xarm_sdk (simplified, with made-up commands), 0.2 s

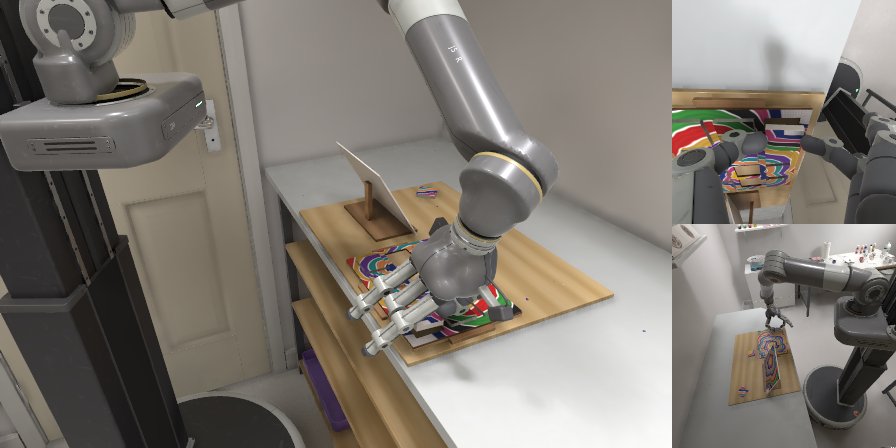R 536 -122 900, -26 25 -94, -89 -43 13, 39, tips 0 -32 158, 30 108 169, 0 30 160, -30 108 169. Base. Camera 444 -673 1369, -6 87 -48, 100 5 -4
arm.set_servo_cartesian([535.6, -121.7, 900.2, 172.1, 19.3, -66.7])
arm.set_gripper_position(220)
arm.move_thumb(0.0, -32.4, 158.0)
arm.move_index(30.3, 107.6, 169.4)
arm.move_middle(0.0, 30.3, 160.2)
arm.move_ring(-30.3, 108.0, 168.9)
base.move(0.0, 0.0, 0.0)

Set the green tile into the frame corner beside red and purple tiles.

arm.set_servo_cartesian([537.0, -122.2, 896.6, 172.3, 19.3, -66.1])
arm.set_gripper_position(137)
arm.move_thumb(0.0, -30.0, 157.1)
arm.move_index(30.3, 107.7, 169.3)
arm.move_middle(0.0, 26.2, 159.0)
arm.move_ring(-30.3, 107.9, 169.0)
base.move(-0.1, 0.0, 0.0)
